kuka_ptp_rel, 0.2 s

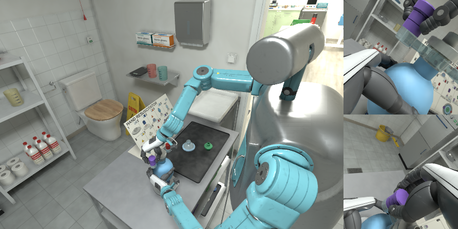R joints 94 10 -111 92 50 -55 80, 495 46 263, 1 2 -100, 93 38 2, 21, tips 16 29 124, 23 66 125, 6 65 124. L joints 21 20 -54 73 24 12 88, 483 -5 154, 18 -97 -18, -98 -18 0, 96, tips 15 13 123, 21 -98 125, 4 -101 125. Torso joints 422. Base. Camera 147 556 936, 34 -75 -57, -93 -37 -7

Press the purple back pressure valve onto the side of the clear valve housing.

R: PTP_REL {A1 1.37, A2 -0.33, A3 -0.31, A4 0.17, A5 1.32, A6 0.11, A7 0.05}
R: GRIP(5.9)
L: PTP_REL {A1 -0.11, A2 0.36, A3 0.01, A4 0.34, A5 0.06, A6 0.03, A7 0.07}
L: GRIP(82.5)
